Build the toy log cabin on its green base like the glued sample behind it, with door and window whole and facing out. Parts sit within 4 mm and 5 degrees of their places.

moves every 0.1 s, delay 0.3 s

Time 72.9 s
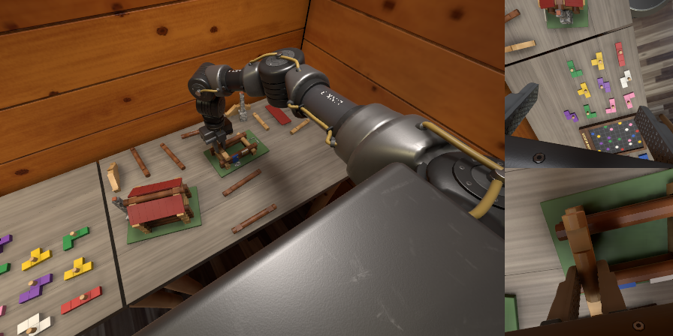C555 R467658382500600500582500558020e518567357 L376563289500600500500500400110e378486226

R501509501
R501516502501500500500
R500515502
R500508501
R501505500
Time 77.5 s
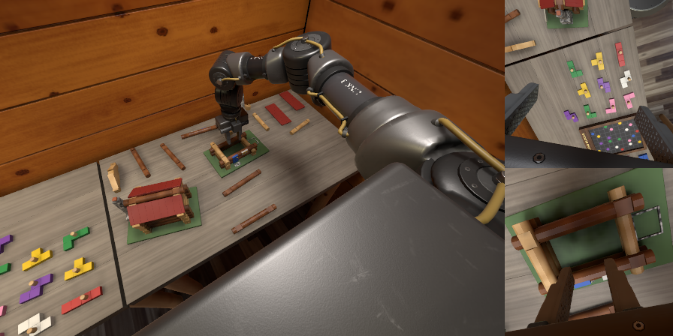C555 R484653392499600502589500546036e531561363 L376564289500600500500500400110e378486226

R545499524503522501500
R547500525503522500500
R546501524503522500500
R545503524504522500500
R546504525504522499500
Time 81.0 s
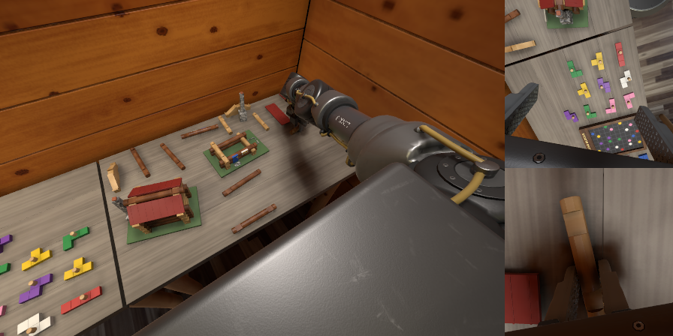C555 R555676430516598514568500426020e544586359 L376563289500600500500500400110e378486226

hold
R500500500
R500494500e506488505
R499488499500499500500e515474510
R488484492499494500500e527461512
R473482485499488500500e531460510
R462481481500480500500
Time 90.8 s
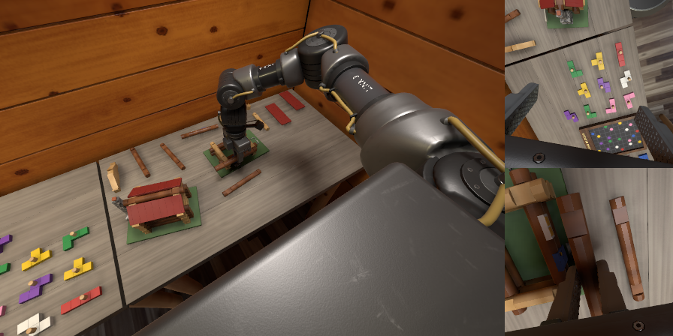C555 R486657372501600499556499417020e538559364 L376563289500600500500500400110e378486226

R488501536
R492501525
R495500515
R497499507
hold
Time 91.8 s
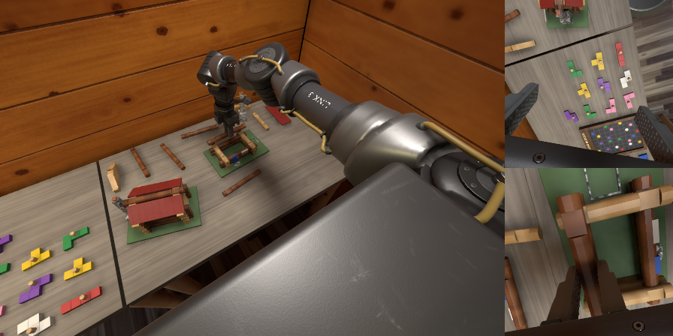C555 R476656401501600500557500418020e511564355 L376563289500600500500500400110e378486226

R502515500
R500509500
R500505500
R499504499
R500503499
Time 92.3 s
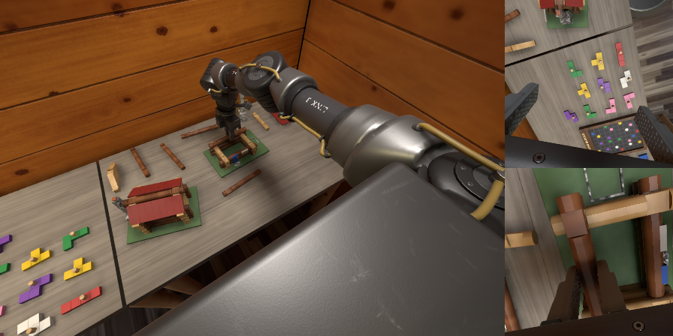C555 R477661401500600500558500419020e511568354 L376563289500600500500500400110e378486226

R500504500
hold
hold
hold
hold
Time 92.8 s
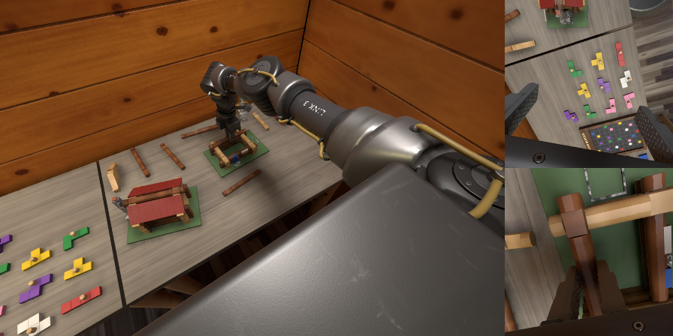C555 R477663401500600500558500418020e510570353 L376563289500600500500500400110e378486226

R500501500499500500516
Re501497500
hold
hold
R500495500
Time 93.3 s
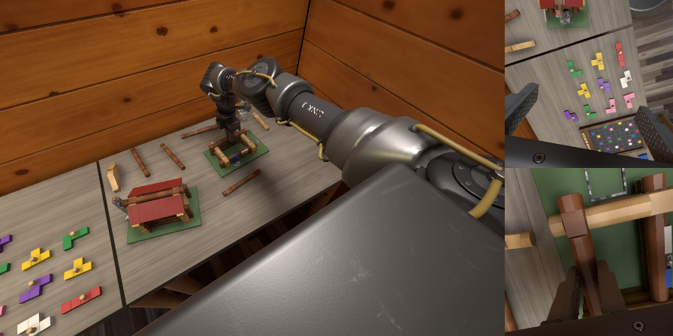C555 R476663401500600500558500419026e509570353 L376563289500600500500500400110e378486226

R500488500
R503478496
R508467490
R515460483500499500500
R522462474500497500500
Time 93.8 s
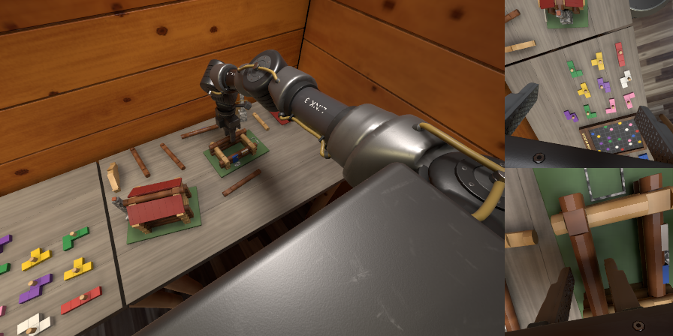C555 R477660401500600500558500418036e511567354 L376563289500600500500500400110e378486226

R526465467500494500500
R528468464499491500500
R528470464499490500500e545474505
R528473464499490500500e539471501
R527477466499490499500e533476499
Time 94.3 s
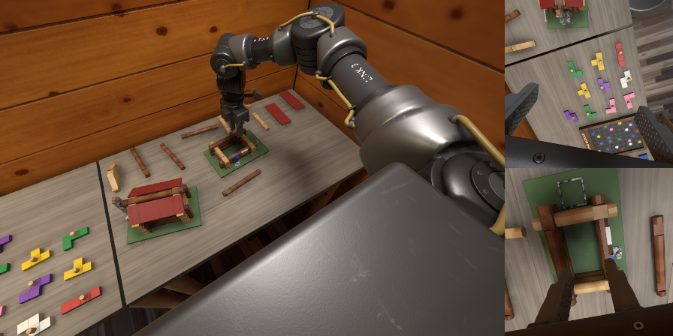C555 R486641389500600501563501422036e534550364 L376563289500600500500500400110e378486226

R525483469499490499500e528485498
R519488476499491500500e522490498
R513494484499494500500
R507498491499497499500
hold
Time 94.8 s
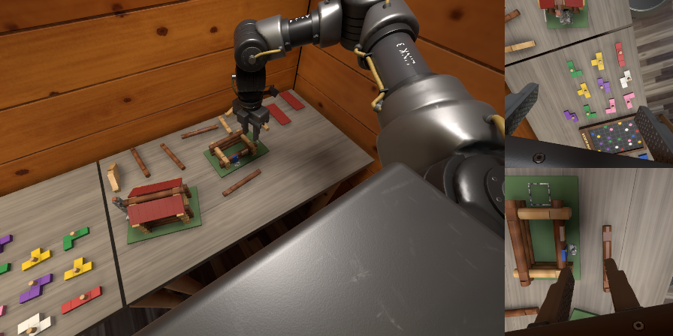C555 R500629372499600501576501435036e555538365 L376563289500600500500500400110e378486226

hold
hold
hold
B500500497
B500500488
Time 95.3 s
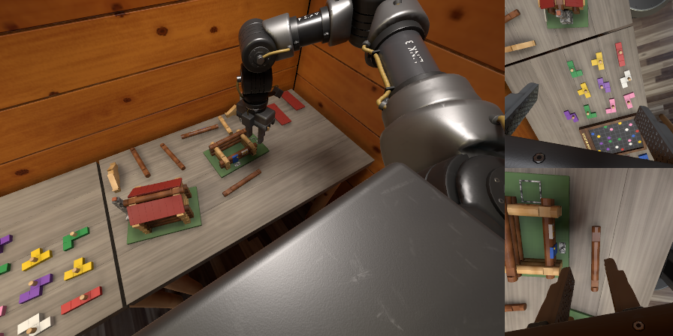C555 R502628368500600500579500438036e559536364 L376564289500600500500500400110e378486226

B500500474
R502500501 B500500459
L503499502 B500500448
B500500439
R502500500 L502499502 B500500432
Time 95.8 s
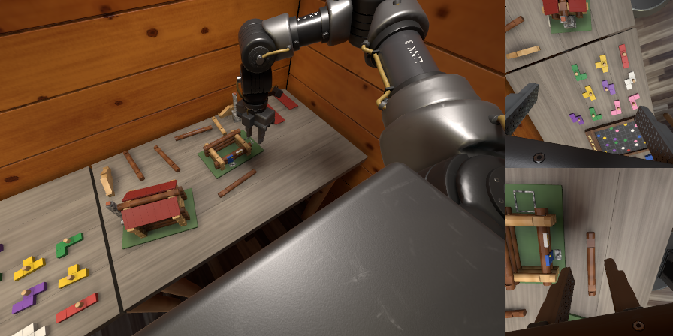C555 R503628369500600500579500438036e557536365 L376564289500600500500500400110e379486224

B500500426
B499500425
B499500425
B500500428
B500500434
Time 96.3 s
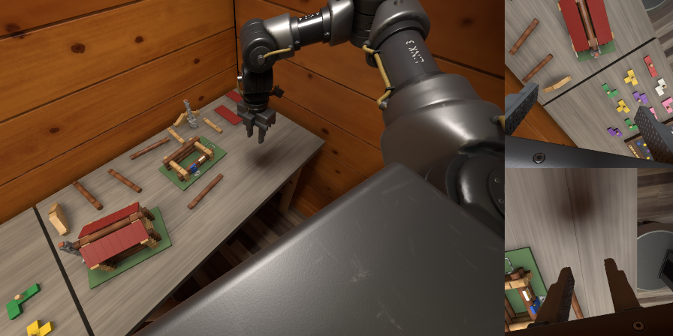C555 R503628368500600500579500438036e555536365 L376563290500600500500500400110e378486223

B500500443
B500500454
R498499499500500500500 B500500465
L499500498 B499500479
R499500499 L499500498 B501500490
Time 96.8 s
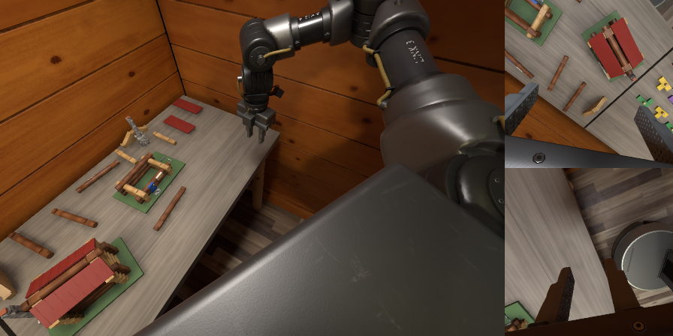C555 R503628368500600500579500438036e556536364 L376563290500600500500500400110e378486224

R498500499 L499500497 B509500488
B523499473
R500502503 L498502504 B537498456
L499503510 B547498447
L501502510 B551498443
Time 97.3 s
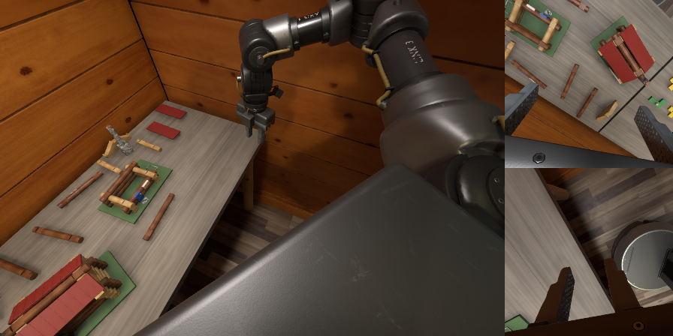C555 R502627369500600500579500438036e557537366 L376563289500600501500501400110e378486225

B548498443
B540498450
R502496495 B527499467
L502497493 B512500486
R499496495 L500498492
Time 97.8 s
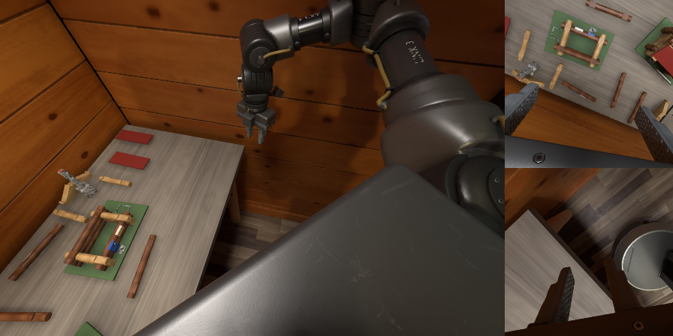C555 R503629368500600499579499438036e558536361 L377564289501600499500499400110e380486220

hold
hold
hold
hold
hold
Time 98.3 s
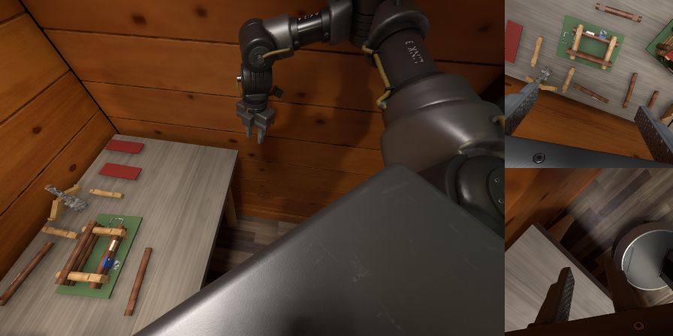C555 R502627369500600500579500438036e559537365 L376563289500600500500500400110e378486227

hold
hold
hold
hold
L495502499500496500460
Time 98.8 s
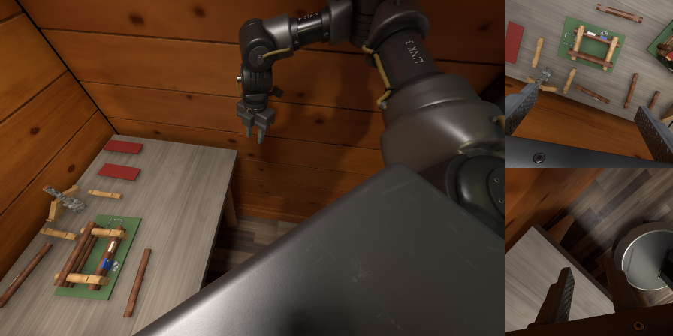C555 R502628368500600500579500438036e559536364 L376563289500600500500500400110e378486226

L487506496500492500460
L477519490500487500460
L470535487500484500460
L466546486500482500460
L467549488500482500460
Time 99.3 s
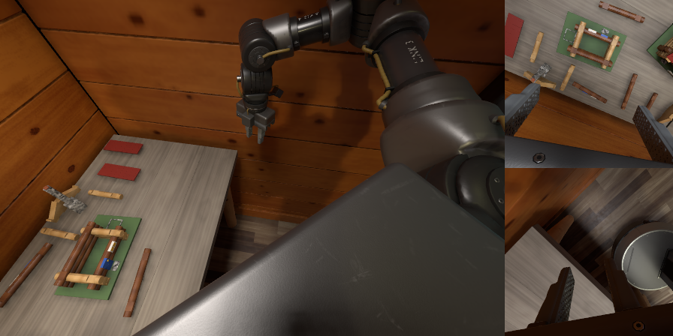C555 R502628368500600500579500438036e558536364 L372565288500600500508500400099e376487225

L470550488500482500500
L472550489500482500500e475538494
L473552488500482501500e477540495
L472552489500482501500e479543494
L473552489501482500500e482542495
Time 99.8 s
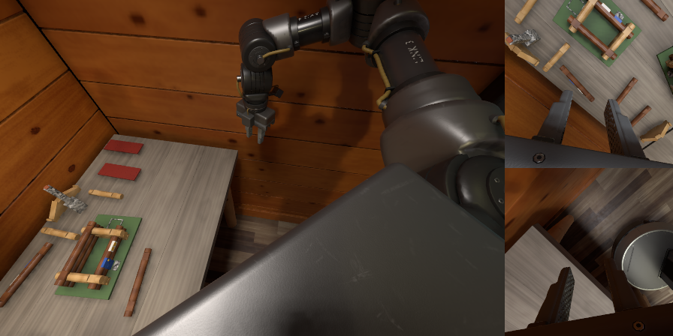C555 R502628368500600500579500438036e559536364 L356590281501600500540499408038e364502222

L473553490501482500500e484543495
L475554490500482501500e487542497
L476554490500482501500e489544499
L478554492500483500500e492542500
L479556492501482500500
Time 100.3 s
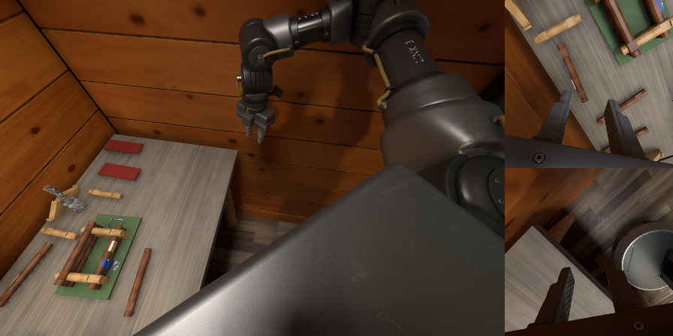C555 R502628368500600500579500438036e559536364 L341618276501600500568500426038e353524219

L482555493501482501500
L484555493500482501500
L489549496500483500500
L493540498501485500500
L497528500501489501500
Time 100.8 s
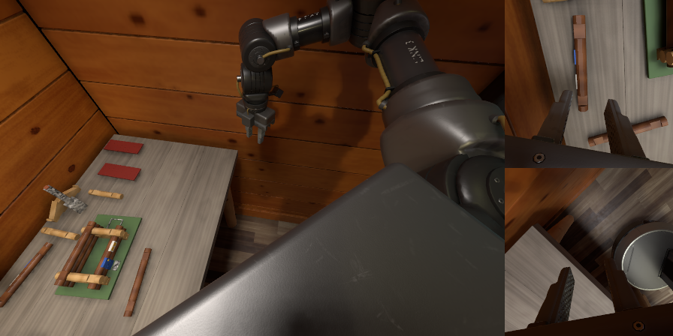C555 R502628368500600500579500438036e559536364 L330648271500600500588500453038e350546221

L499517500500493501500
L500507500500496500500
hold
hold
hold
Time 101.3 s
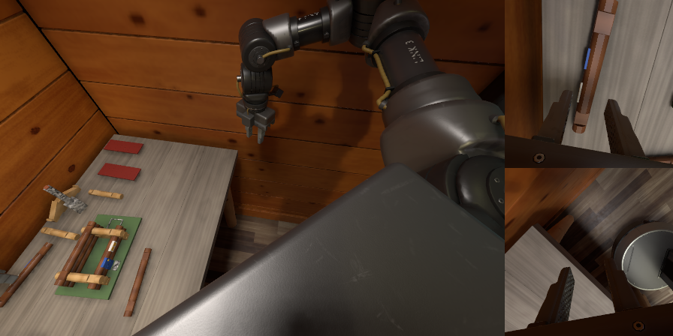C555 R502628368500600500579500438036e559536364 L327664270500600499596500473038e351559225

hold
L500511501
L499522501501500501500
L500524501
L500519501
L500514500
